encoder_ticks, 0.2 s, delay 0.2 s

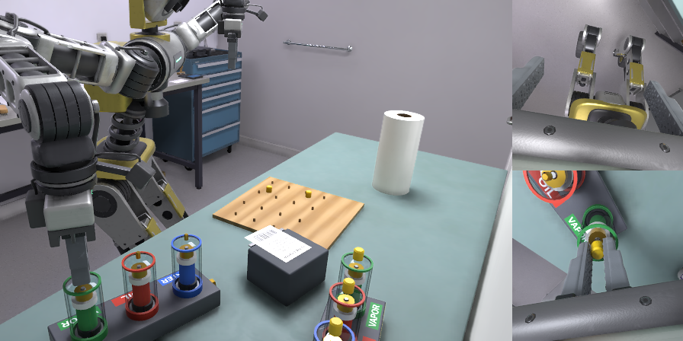R joints 59 123 -77 74 -70 82 109, 103 -709 141, 0 0 -100, 38 -93 0, 14. L joints 126 40 -82 126 -49 97 -89, 255 115 288, 0 0 -100, 0 -100 0, 110. Torso joints 376. Base. Camera 311 -1145 476, 2 92 -39, 100 0 5
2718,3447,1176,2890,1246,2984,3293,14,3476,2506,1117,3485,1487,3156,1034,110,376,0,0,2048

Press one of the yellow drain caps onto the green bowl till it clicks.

2718,3447,1174,2889,1247,2982,3293,29,3475,2506,1117,3486,1486,3156,1034,110,377,0,0,2048
